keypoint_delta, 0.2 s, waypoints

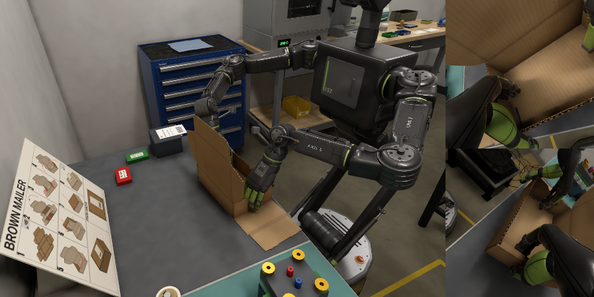R -26 656 858, -11 99 9, 51 13 -85, 11, tips 16 31 125, 23 56 124, 6 57 124, -10 43 53, -22 42 51. L 101 657 708, 16 97 18, 78 -24 57, 88, tips 15 6 124, 21 -98 126, 5 -97 125, -15 -96 121, -27 -94 107. Base. Camera 687, -2 56 83, 100 3 0

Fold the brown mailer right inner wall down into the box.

R498501499506501491496498509t500512497i500499500m500501500r499500504l501500500 L499501499496501497503499502t501499500i500501500m499498500r502502500l500500500 B500500500
